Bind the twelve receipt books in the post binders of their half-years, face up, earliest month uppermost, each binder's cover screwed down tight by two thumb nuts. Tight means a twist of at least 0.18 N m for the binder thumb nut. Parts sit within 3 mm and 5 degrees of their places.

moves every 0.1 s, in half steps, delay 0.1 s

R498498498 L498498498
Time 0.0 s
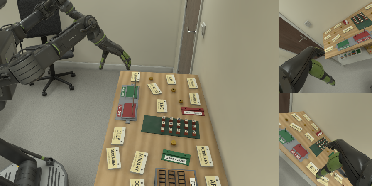C533 R472636506500600499598500520096t515488623i521606624m504606625r487607622l472604602e407605439 L421637600501600500402501481096t515512623i521394624m504394625r487393622l472396602e354621651

hold
Li501500500r500511501l500502501
Li502500500m501500500r500542494l502524507
Li502500500m502500500r502563467l506554496
Lr503551448l507561468
Lr502523457l505538455
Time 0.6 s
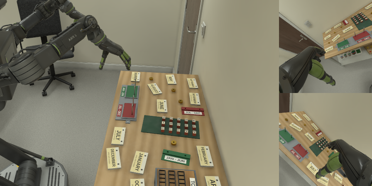C533 R472636505500600499598500520096t515488623i521606624m504606625r487607622l472604602e407605439 L421637600501600500402501481096t515512623i523395624m505394625r488437613l474423609e354621651

Ll501511465
Ll500500486
Lr500500498l501500497
Lr500500498l501500498
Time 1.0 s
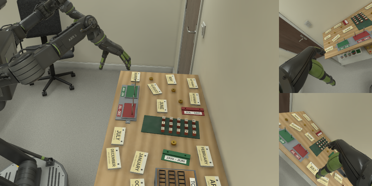C533 R472636505500600499598500520096t515488623i521606624m504606625r487607622l472604602e407605439 L421637600501600500402501481096t515512623i523394624m506394625r490460570l478462563e354621651

Ri501500500r500489501l500498501 Lr500500498
Ri502500500m501500500r500458494l502476507 Lr500500498l500500498
Ri502500500m502500500r502437467l506446496 Lr500500498
Rm502500500r503450447l507439468 Ll500500499
Rr502477457l505462455 Ll500499499
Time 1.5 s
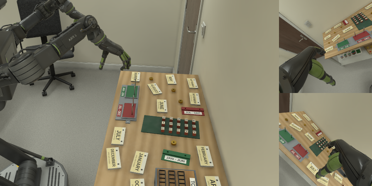C533 R472636505500600499598500520096t515488623i523605624m505606625r488562613l474577609e407605439 L421637600501600500402501481096t515512623i523394624m506394625r490461568l479462561e354621651

Rl501489465 Lr500499499
Rl500500486
Rr500500498l500501494
Rr500500498
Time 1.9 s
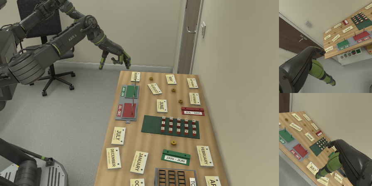C533 R472636505500600499598500520096t515488623i523606624m506606625r490539571l478538563e407605439 L421637600501600500402501481096t515512623i523394624m506394625r490460566l479461560e354621651

Rr500500498 L496502494496500500500
Rr500500498 L495506484488500503500
L495510472480500503500
Rr500500498 L492514462472500505500e498508502
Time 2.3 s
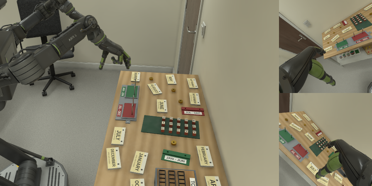C533 R472636505500600499598500520096t515488623i523606624m506606625r490539568l478539560e407605439 L421638599500600496402499481096t515512623i523394624m506394625r490460566l479461560e354622651

Rr500501499 L488518453464498508500e490508506
Rr500501499 L485518443454496510500e490512506
L481514435445494515500e488518509
L476508427437492521500e490522508
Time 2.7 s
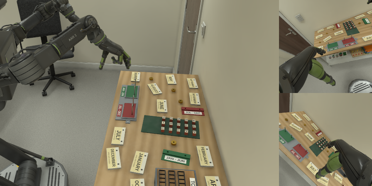C533 R472636505500600499598500520096t515488623i523606624m506606625r490540567l478539560e407605439 L419641588495595470402489481096t515512623i523394624m506394625r490460566l479461560e352624652

L472498423431488525500e488522509
L470488423425484532500e485526511
L470474425418478540500e483528511
L475458433412474548500e481530511
